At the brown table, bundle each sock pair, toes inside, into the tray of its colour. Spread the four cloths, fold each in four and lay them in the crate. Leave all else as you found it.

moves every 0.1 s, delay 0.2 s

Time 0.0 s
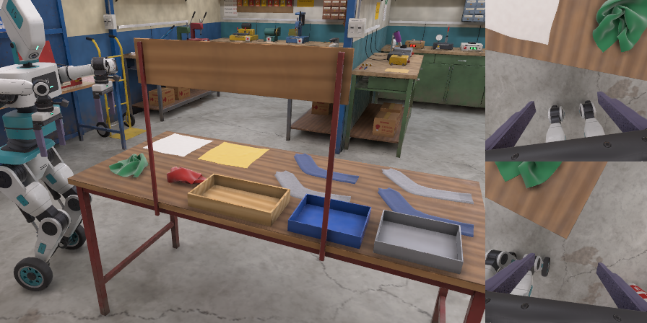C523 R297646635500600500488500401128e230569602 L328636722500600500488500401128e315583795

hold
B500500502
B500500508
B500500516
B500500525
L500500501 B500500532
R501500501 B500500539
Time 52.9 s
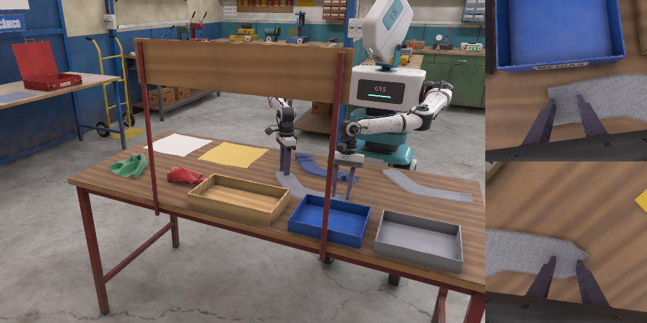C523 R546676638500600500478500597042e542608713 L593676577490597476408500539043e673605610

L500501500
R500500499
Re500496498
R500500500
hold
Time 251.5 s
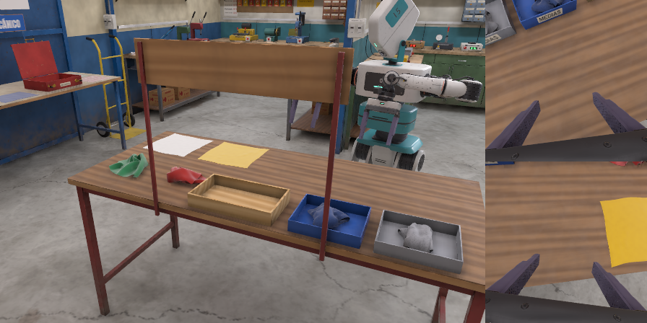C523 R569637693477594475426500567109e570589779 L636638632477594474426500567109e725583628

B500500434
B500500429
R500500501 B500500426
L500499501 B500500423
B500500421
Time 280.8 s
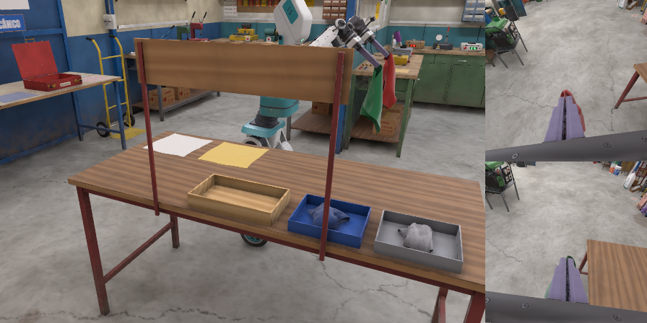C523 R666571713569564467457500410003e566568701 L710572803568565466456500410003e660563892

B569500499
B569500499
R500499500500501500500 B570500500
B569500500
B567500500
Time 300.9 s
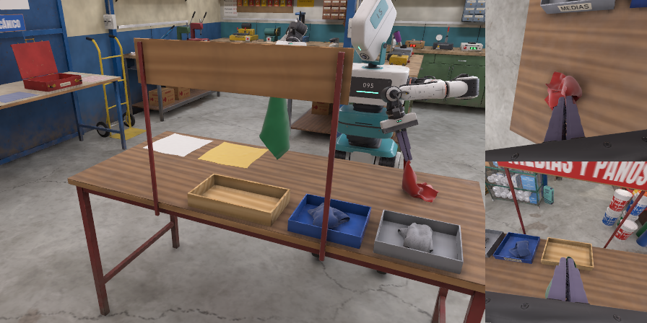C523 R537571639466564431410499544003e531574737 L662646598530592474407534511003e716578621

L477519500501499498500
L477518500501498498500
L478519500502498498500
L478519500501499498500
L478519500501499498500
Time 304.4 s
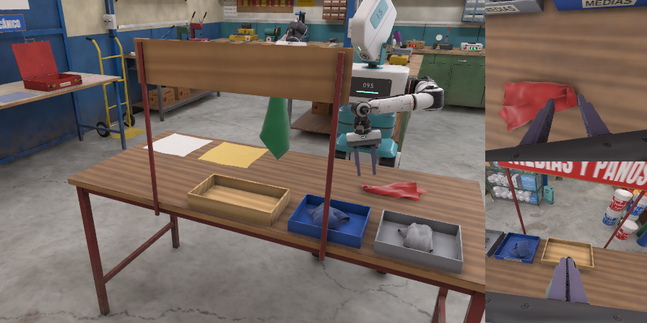C523 R537571639466564431410500544003e531574737 L625661601515598484405518526048e689589623

L511482502497512507500
L511484501496511508503
L511484501495511508500
L512484501495511509503
L513485502495510509500
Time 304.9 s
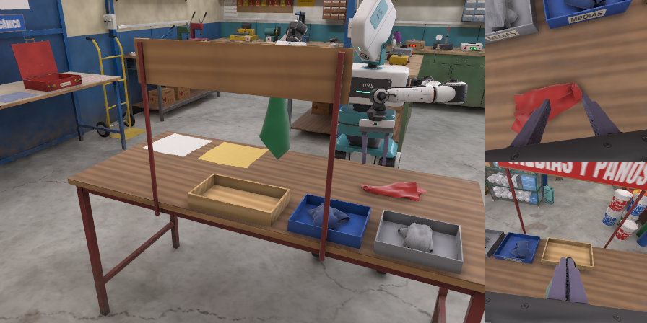C523 R537571639466564431410500544003e531574737 L631650602496597475412508547065e709583620

L515486503495510509503
L515486503494510509500
L514486503494510508503
L513487504494511508500
L513488505494511509503
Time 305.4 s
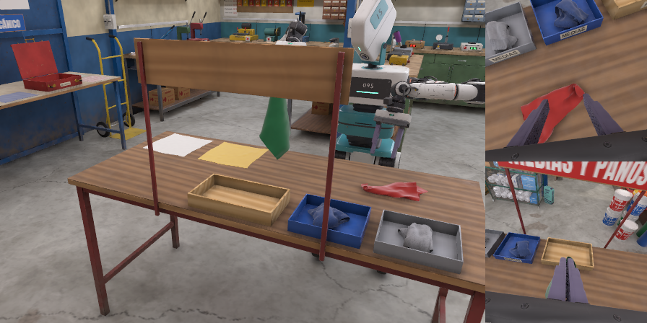C523 R537571639466564431410500544003e531574737 L639641603473591468423499564071e732583622

L512488505495510509500
L509489505495510509503
L506490506494510509500
L505491507494510509500
L503492507494511509500
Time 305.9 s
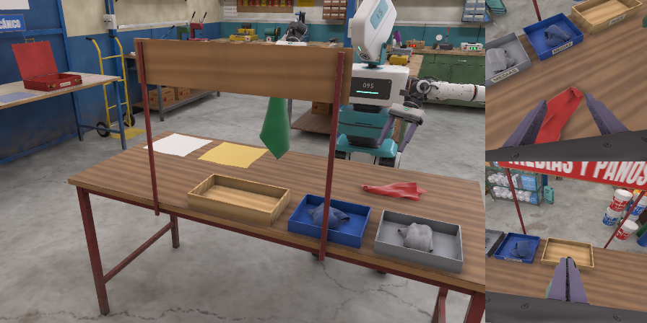C523 R537570639466564431410500544003e531574737 L645634606451581466438495578080e753587630

L500492508494511509505
L498492509494510510500
L497493509495510510500
L496493509494510509500
L495493510494510509504
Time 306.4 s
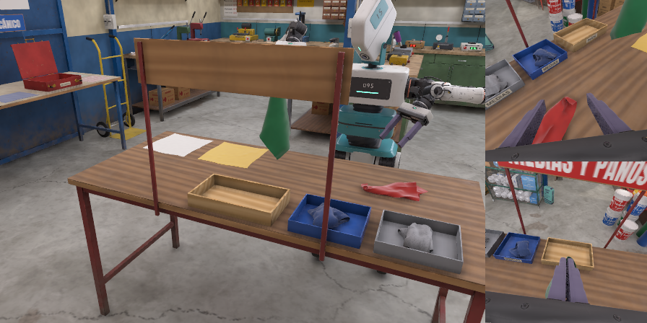C523 R537571639466564431410500544003e531574737 L646629610431566469456496590085e767592640

L494495510495509509500
L494496508495507508500
L496497506496506506500
L497498505498504504500
L498499502
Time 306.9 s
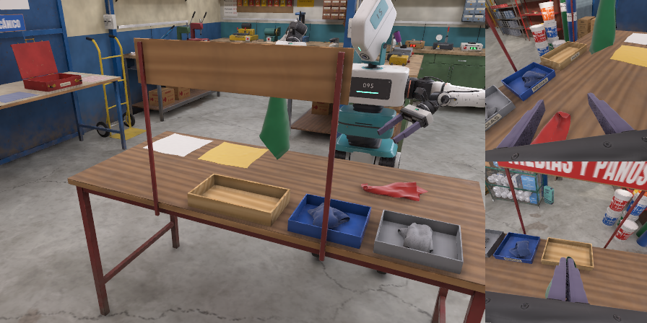C523 R537570639466564431410500544003e531574737 L644626615417550476472499596089e773595647

hold
hold
hold
R501500500501498501500
R502500499502496503500
R503499498502494506500
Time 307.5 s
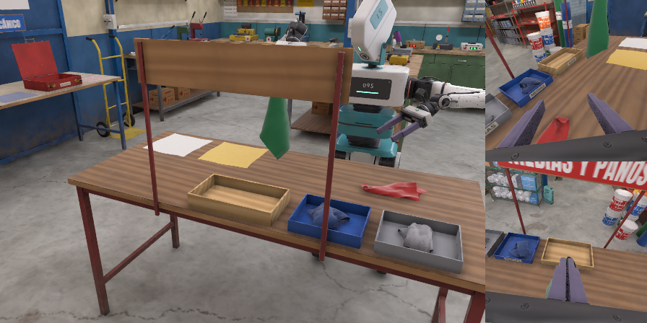C523 R537570639466564431410500544003e531574737 L643625616414547479476500597089e774595648

R504499498503492508500
R504499498504490509500
R505499497505489510500
R506499497505489510500
R506500497505489510500
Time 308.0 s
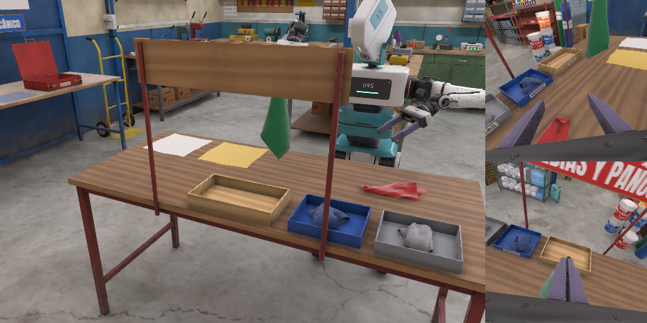C523 R538570639467564431406487532003e531573737 L643625616414547479476500597089e774595648

R505500498505489511500
R505499498505489511500
R506499497505489510500
R506499497505488510500
R506499497505488511500
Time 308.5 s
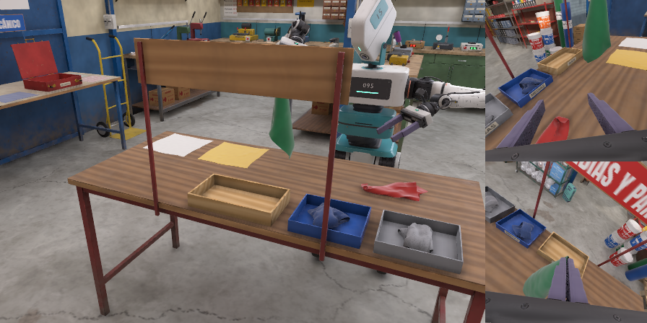C523 R541570637469565430407465509003e532572735 L643625616414547479476500597089e774595648

R506499497504489511500
R506500497504489510500
R506499498505489510500e502494499
R506499498505489510500
R507499497505488511500
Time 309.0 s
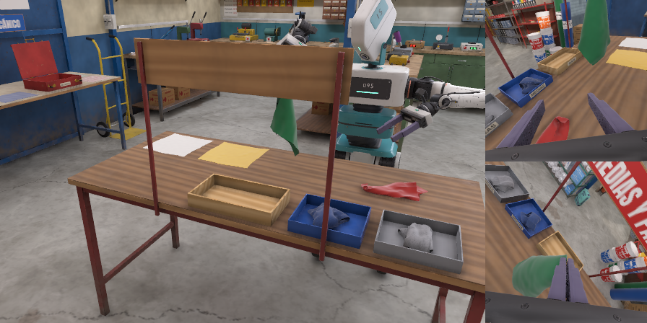C523 R545570635472565430416448485003e532571733 L643625616414547479476500597089e774595648

R506500497505488511500
R506500497504489511500
R506499497504489511500
R506499497504489511500
R507499497503489510500
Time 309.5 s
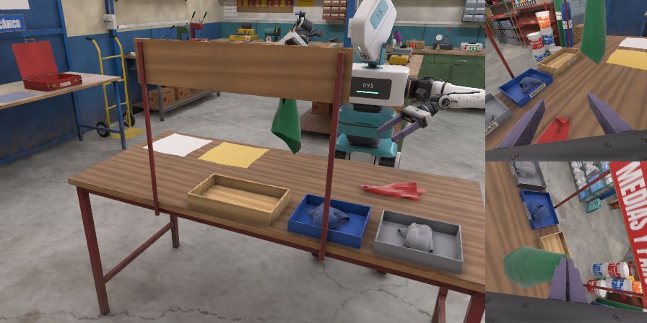C523 R548569634474567430435435462003e533569731 L643626616414547479476500597089e774595648

R507499497503488511500
R507499497503488511500
R507500496503489511500
R507500496504489511500
R508499496504488511500
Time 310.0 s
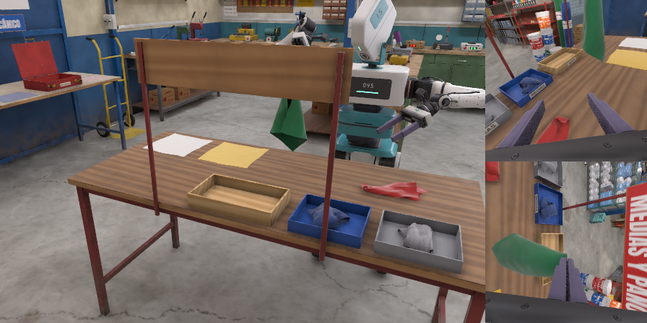C523 R552569632475566429460427445003e534568730 L643625616414547479476500597089e774595648

R508499497503488511500
R507499497503489511500
R507499497503489511500
R507499496503489510500
R507499496504488510500e503495498
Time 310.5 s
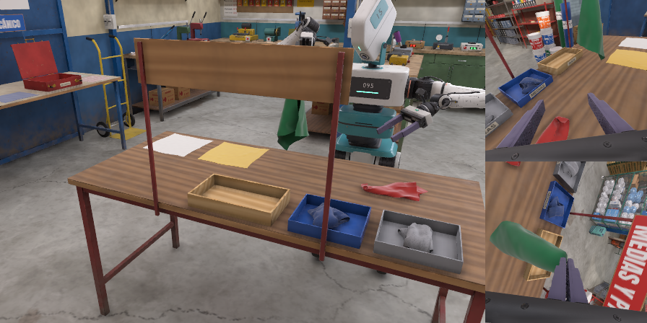C523 R556569630477566429489425434003e535567727 L643625616414547478476500597089e774595648

R507499497504488511500
R507499498503489511500
R507500497503489511500
R506500497503488511500
R506499497503488511500
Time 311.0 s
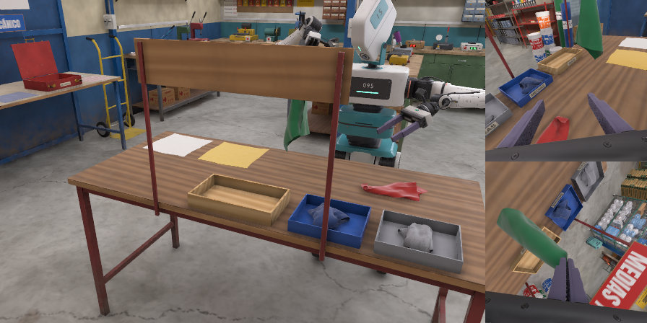C523 R560568628479567429519431430003e536565726 L643625616414547479476500597089e774595648

R507499497503489511500
R507499497502489511500
R506499497502488511500
R505499497502488511500
R506500497502489511500
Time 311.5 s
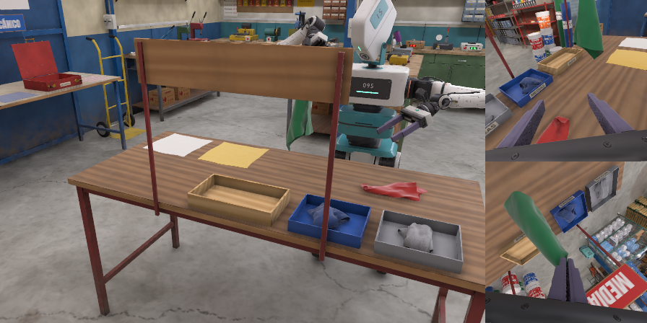C523 R564568626481567428549443434003e538564724 L643625616414547478476500597089e774595648

R506500497503489512500
R506499497503488512500
R506499497502488511500
R506499498502489511500
R506499498502489511500e502495500
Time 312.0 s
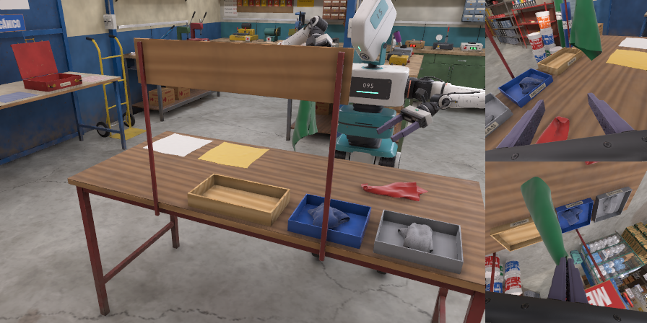C523 R567567625482566427573460445003e539564722 L643625616414547478476500597089e774595648

R506499497502488511500
R505499498503488511500
R505500497503489511500
R506499497502489511500
R505499498502490510500
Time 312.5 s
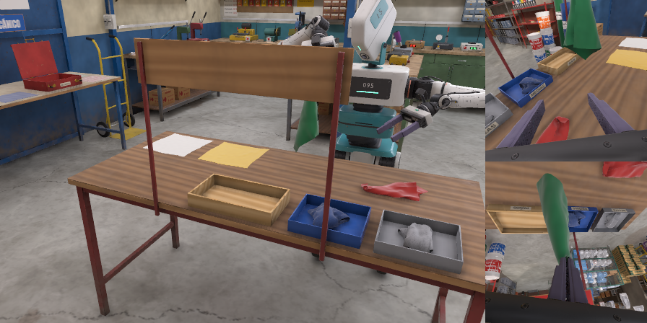C523 R570567623484566427590480462003e539562721 L643625616414547478476500597089e774595648

R504500499502491508500
R503500499501493506500
R502500499501495504500
R501500499
R500500499500500501500
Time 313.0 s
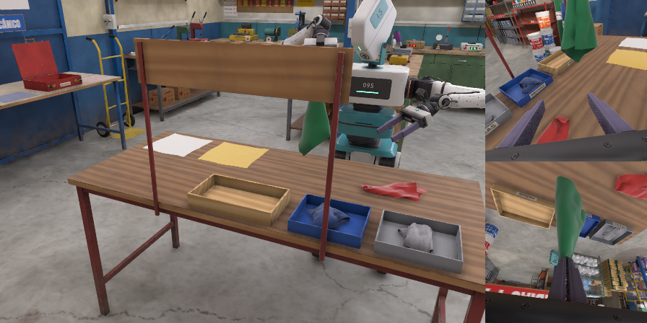C523 R572567622486567427598497479003e540562720 L643626616414547479476500597089e774595648

R500500500
hold
hold
hold
hold
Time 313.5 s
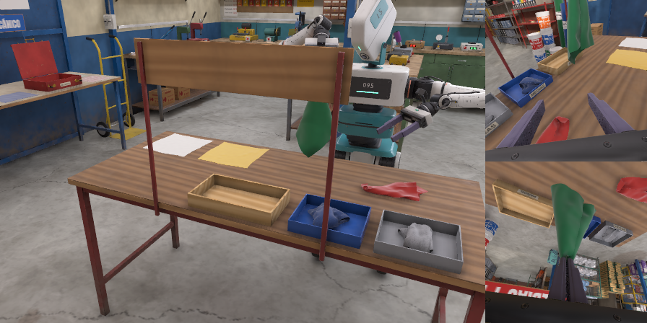C523 R573567622486567427598500481003e541562719 L643625616414547479476500597089e774595648

hold
hold
hold
hold
hold
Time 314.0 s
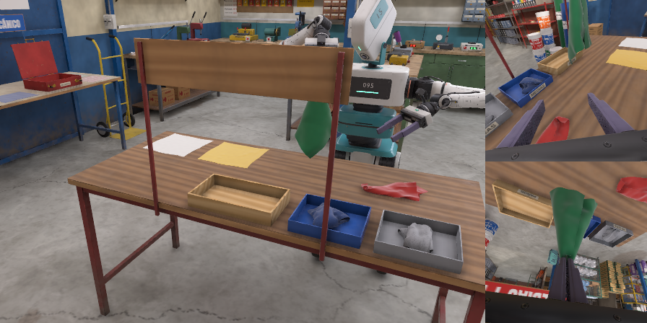C523 R573567622486567427598500481003e541562719 L643625616414547479476500597089e774595648

hold
hold
hold
hold
hold
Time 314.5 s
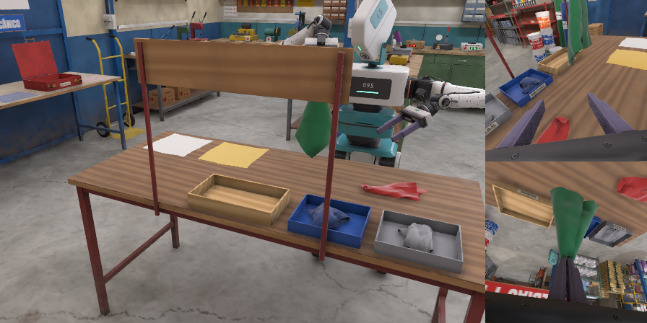C523 R573567622486567427598500481003e541562719 L643625616414547479476500597089e774595648

hold
hold
hold
hold
hold
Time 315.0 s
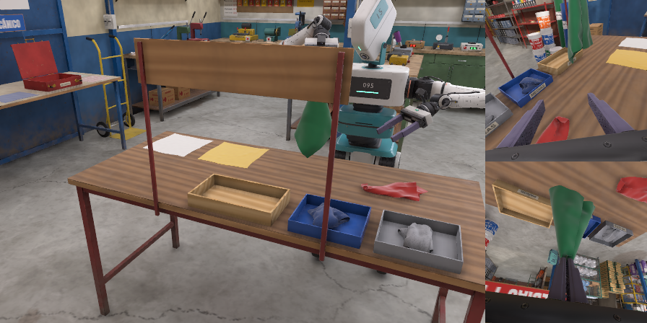C523 R573567622486567427598500481003e541562719 L643625616414547479476500597089e774595648

hold
hold
hold
hold
hold
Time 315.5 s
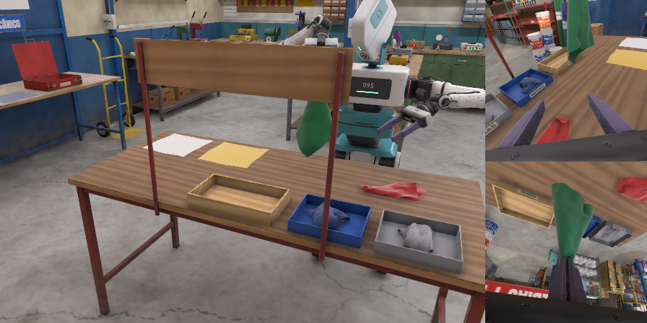C523 R573567622486567427598500481003e541562719 L643625616414547479476500597089e774595648

hold
R501500499500499501500 L500500500499501500500
R502500499501498502500 L499500500499502500500
R503499498501497504500 L499501499500503501500
R504499498501496505500 L498501499500504502497
R505499497501496506500 L498501498500504502500
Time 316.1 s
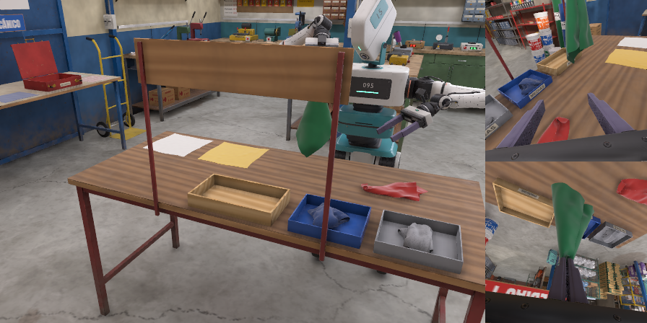C523 R573567622486567427598502483003e541561719 L642625616414546480478501598089e774595647

R506499497501495506500 L498501499500504501500
R506499497501495507500 L498501498500504501500
R505499497501495507500 L498500498500505502500
R505499497502495507500 L498500498500505502500
R506499497502495507500 L498501498500504502496
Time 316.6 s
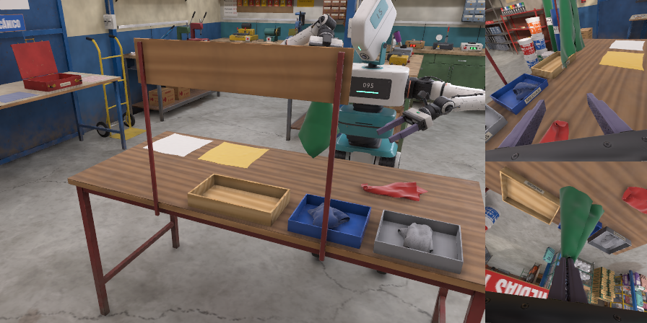C523 R576566620484567427599514492003e543560717 L641626615411544487486500599086e773596647

R506499497501495507500 L498501498499504502500
R506499497501495507500 L498500498499505502500
R506499496501495506500 L498500499500505502500
R505499496501495506500 L498501498500504502496
R505499497502494507500 L498501498500504501500
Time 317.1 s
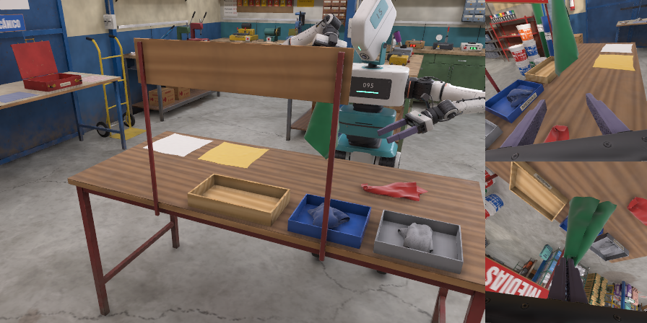C523 R579566618482567428596527502003e546558714 L640626614409540495495500600082e772597645

R506499497502494507500 L498500499500505501500
R506499497501495506500 L498500499500505502500e497501496
R505499497501495506500 L498501499500505502497
R505499497502495507500 L498500499500504502500
R506499496502495507500 L497500498500504502500
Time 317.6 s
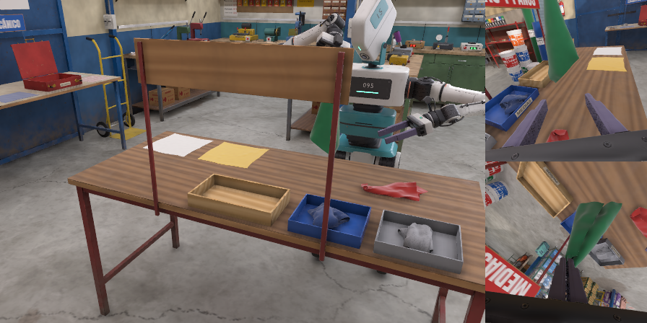C523 R582565616482567428591539513003e548556712 L639627614407537504504500600075e770599643

R506498496501494507500e505494498 L497501499500505502500
R505499497501494506500 L497500499500505502497
R505499498502495506500 L498501499500505502500
R506500497502495506500 L497501499500504502500
R506499497501495506500e507488505 L497500499500504501500
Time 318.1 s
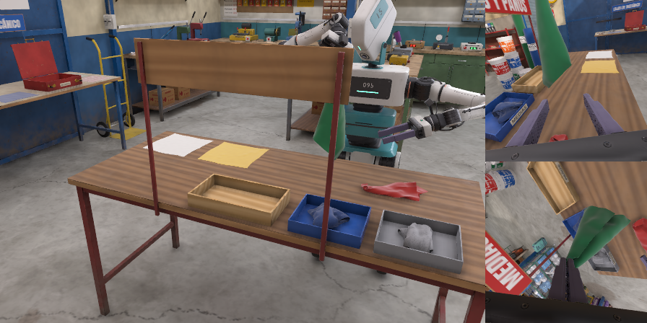C523 R585565614481567428584549523003e551554710 L637627613407534512513501599072e767601641

R504499498501496505500e508479514 L498500499500504501500
R502498499e507481514
R501500500500499501500e505488509 L499500500501501501500
Re502495505
hold
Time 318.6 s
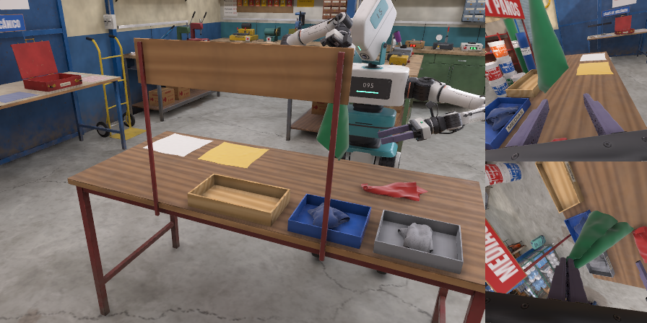C523 R587564613479567429578556530003e555547713 L636627613407531518520501598072e764603638

hold
hold
hold
hold
hold
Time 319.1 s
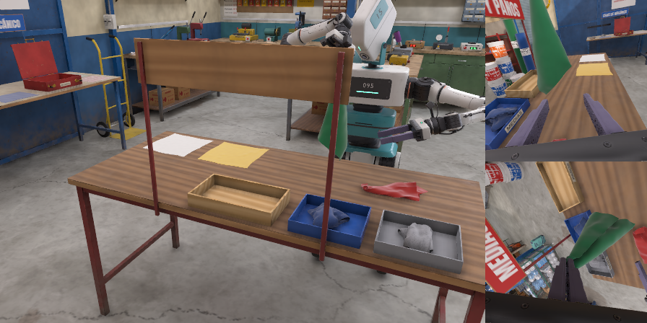C523 R588564613479567429577556530003e555546714 L636627613407531519520500598072e764603638

hold
hold
hold
hold
hold
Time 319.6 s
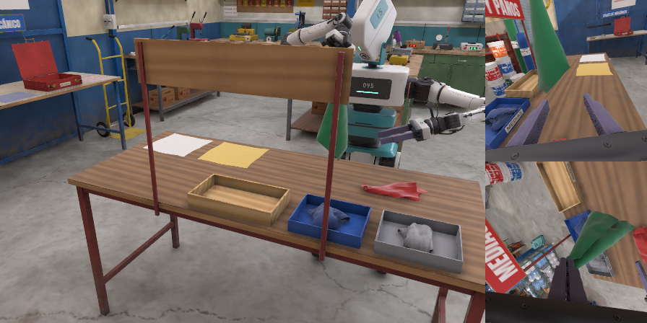C523 R587564613479567429577556530003e555546714 L636627613407531519520500598072e764603638

hold
hold
hold
hold
hold
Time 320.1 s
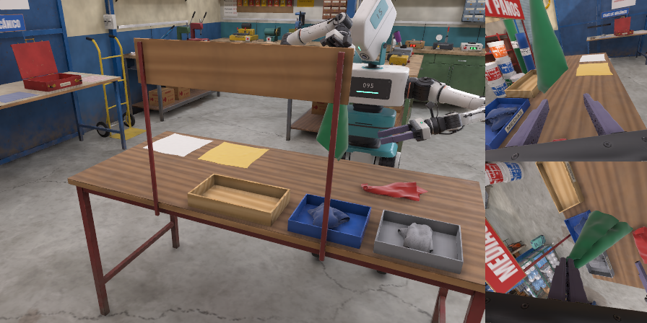C523 R587564613479567429577556530003e555546714 L636627613407531519520500598072e764603638

hold
hold
hold
hold
hold
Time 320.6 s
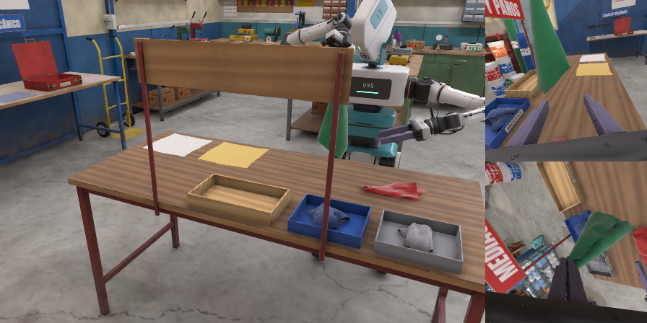C523 R587564613479567429577556530003e555546714 L636627613407531519520500598072e764603638

hold
hold
hold
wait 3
L498501500500499500497
L496503500500496501500
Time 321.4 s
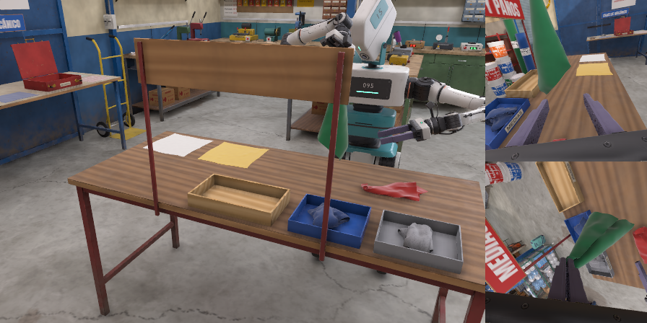C523 R588564613479567429577556530003e555546714 L636627613407531519520500598072e764603638

L494506501500494501500
L493507501499492501500
L490508501500489501500
L489509502500488502500
L488509502500488502500
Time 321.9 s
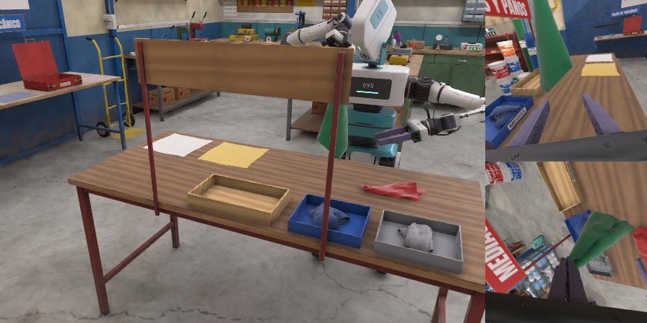C523 R588564613480567429577556530003e555546714 L634629613405530511511501599069e765604639

L487508501500488502500
L488506502500490502497
Re500500499 L490504503500492502500e486466487
L492504502500492502500e483465487
L491507500500490501500e477469485
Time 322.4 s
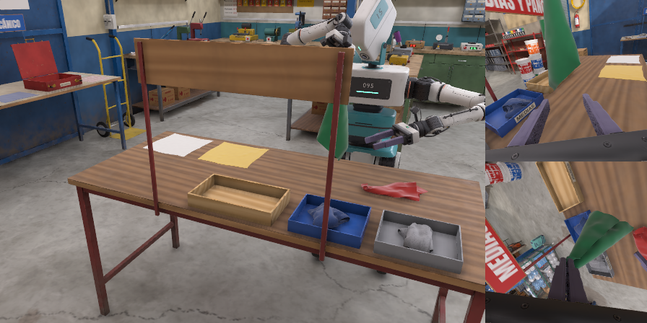C523 R587564613479567429577556530003e555546714 L627634614404526490489500599069e763599637

L488508499500488501500
L486508499499487501500
L485509500499487501500
L484508499499487501500
L483508498499488502497
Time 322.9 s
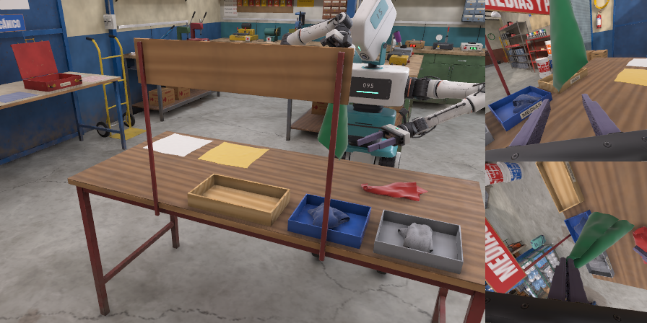C523 R588564613479567429577556530003e555546714 L621636615407523471470500595066e748584628

L482506497499488502500
L482505497499487502500e457517489
L483504498499487502500
L483503499499488502500e462522495
L483501504499492502500e483545499
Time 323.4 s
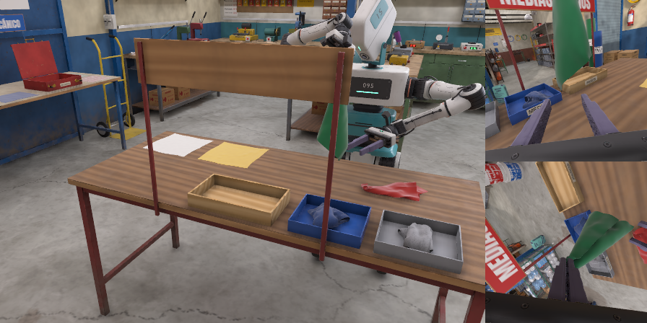C523 R587564613479567429577556530003e555546714 L611640614416519449448501585063e725588620

L489500501500493501500e508571506
L496499494500493500500e511563510
L496500495499493500497e497543510
L492500498499493501500e484527507
L490500498500492501500e477519506
